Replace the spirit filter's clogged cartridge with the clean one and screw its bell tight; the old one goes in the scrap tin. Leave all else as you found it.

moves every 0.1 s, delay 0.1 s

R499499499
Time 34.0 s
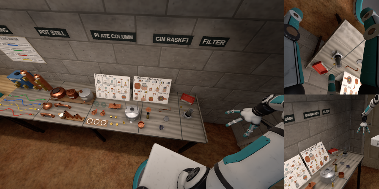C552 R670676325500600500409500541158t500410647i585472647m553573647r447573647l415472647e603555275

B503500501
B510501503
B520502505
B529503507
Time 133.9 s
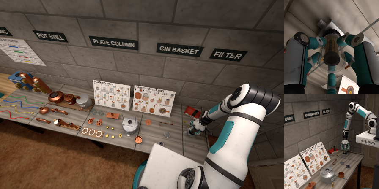C552 R618737331500600500412500547046t500469646i530490646m518524646r482525646l471491646e597580300

R500499499500552500500
R500499499500552500500
R500499499500552500500
R500499499500552500500
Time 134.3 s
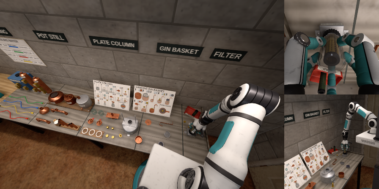C552 R618737331500600500470500595046t500469646i529490646m518524646r482524646l471491646e596580300

R500499499500552500500
R500499499500552500500
R500499499500552500500
R500499499501552500500
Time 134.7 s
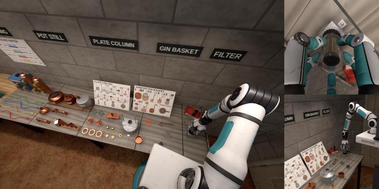C552 R618737331500600499536500593046t500468646i529490646m518524646r482524646l471491646e596580300

R500499499501552500500
R500499499500553500500
R500499499500554500500
R500499499500553500500
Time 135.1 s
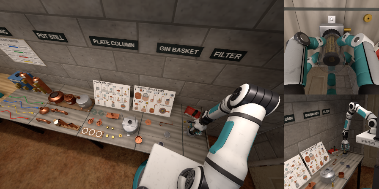C552 R618738331500600500595500531046t500469646i529490646m518524646r482524646l471491646e597580300

R500499499500552500500
R500499499500552500500
R500499499501552500500
R500499499501552500500
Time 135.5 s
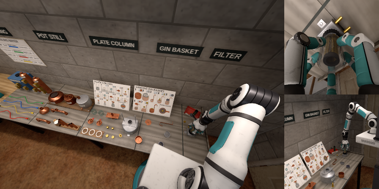C552 R618738331499600499589500455046t500469646i529490646m518524646r482524646l471491646e597580300

R500499500500552500500
R500499500500552500500
R500499500500551499500
R500499500500547500500
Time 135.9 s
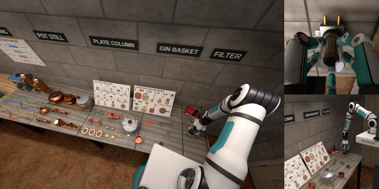C552 R618738331499600500532500405046t500469646i529490646m518524646r482524646l471491646e597580300

R500499500500542500500
R500499499500533500500
R500499499500522500500
R500499499500512500500
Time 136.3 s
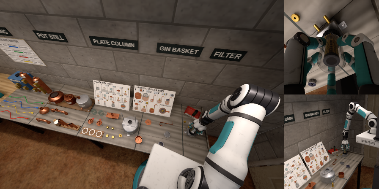C552 R618738331500600500471500404046t500469646i529490646m518524646r482524646l471491646e597580300

hold
hold
Ri487504495m491489495r508489495l513503495
R500499500500499500500t500504499i494502498m496495498r504495498l506501498
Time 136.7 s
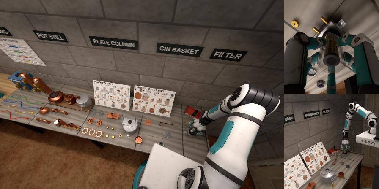C552 R618738331500600500461500408046t500469646i529490646m518524646r482524646l471491646e597580300

R500499500500497500500t500499500i500500501m501500500r500500501l500501500
R500499499500495500500i500499500r499500500l499500500
R500499499500489500500t500499500i500499500m500500499r500500499
R500499499500481500500i500499499m500500499r500501499l499500499
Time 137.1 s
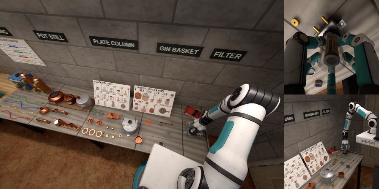C552 R618738331500600500467500406049t500467646i531490647m519526647r481526647l469490647e597580300

R500499499500471500500t500498500i502499500m501501500r499502500l498499500
R500499499501461500500t500497500i503498499m502502500r498503500l497499500
R500499499501454500500m502502500
R500499499500451500500t500499500i502499500
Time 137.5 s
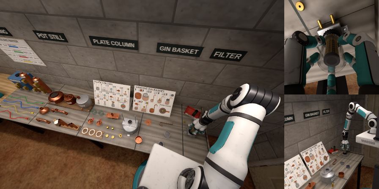C552 R618737331500600500506500400052t500465646i533489647m520527647r480527647l468490646e597580300

R500499499500449500500m501502500r499502500l498500500
R500500499500448500500t500499500i501500500
R500500498500448500500l499499500
R500499499500448500500
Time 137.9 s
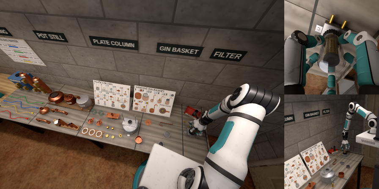C552 R618738331500600500579500439057t500464646i535488647m521530647r478530647l465489646e597580300

R500499499500449500500
R500499499500450500500
R500499499500454500500
R500499499500460500500
